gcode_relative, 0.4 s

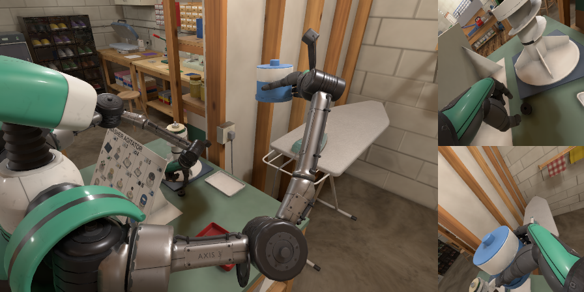R 625 -152 523, 8 93 -37, 100 -9 -1, 91, tips 15 -11 123, 20 95 126, 3 95 126, -13 93 122, -28 94 107. L 474 173 76, 0 1 -100, 22 -98 -1, 25, tips 15 -19 125, 15 -74 125, 6 -44 74, -10 -40 66, -21 -39 60. Base. Camera -12 -542 738, 61 61 -50, 71 -71 0

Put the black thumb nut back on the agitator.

T1 G91 G1 X0.0 Y0.0 Z0.0 A0.0 B0.0 C0.0 S76.2
T2 G91 G1 X-1.0 Y0.1 Z-21.3 A0.0 B0.0 C0.3 S24.4
